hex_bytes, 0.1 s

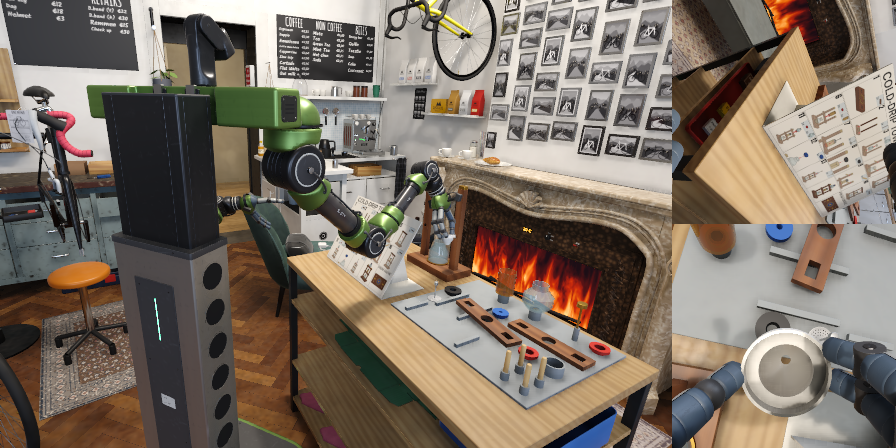R 405 441 1284, 18 88 -43, -69 -19 -69, 50, tips 0 -33 145, 12 32 146, -12 35 147. L -257 474 1595, 89 40 21, 45 -84 -31, 126, tips 0 75 145, 12 -74 147, -12 -74 147. Base. Camera 657, 1 31 95, 100 -2 0

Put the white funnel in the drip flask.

76C73575E82786676EB86800800800800800800800800800800800800800800800000800800800800800800800800800800800800
